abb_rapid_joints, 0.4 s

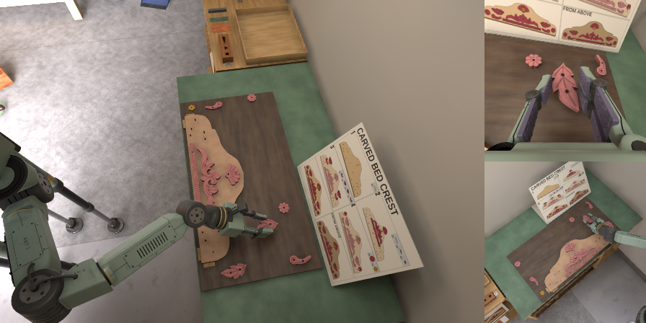R joints 59 109 -97 104 -124 42 53, 921 -52 88, 83 4 -56, 18 -97 19, 40. Torso joints 578. Base. Camera 836 -289 1004, 2 45 -90, 100 2 3
MoveAbsJ [59.0,108.5,-97.3,104.0,-124.3,42.5,53.5], vmax, fine, tool0;
g_MoveTo 40.2;
Set_torso [577.6];
Set_base [0.0,0.0,0.0];

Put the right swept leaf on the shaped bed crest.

MoveAbsJ [68.7,104.8,-94.4,103.1,-86.6,26.9,-0.9], vmax, fine, tool0;
g_MoveTo 30.8;
Set_base [0.1,0.1,0.0];
